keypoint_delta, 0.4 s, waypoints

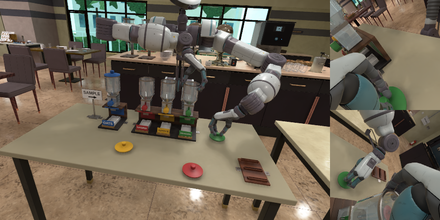R 166 273 958, -22 94 -28, 78 -1 -63, 83, tips 22 5 153, 30 108 154, 6 109 154. L 341 519 894, -5 100 2, 91 5 -41, 10, tips 22 -43 153, 30 -72 154, 6 -75 154. Base. Camera 1316, 2 41 91, 100 -6 0

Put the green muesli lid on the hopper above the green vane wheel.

R500500500484501513518501486t500489500i500513500m500512500 L501493500489500504508501495t502485495i499510497m500506498 B500500500
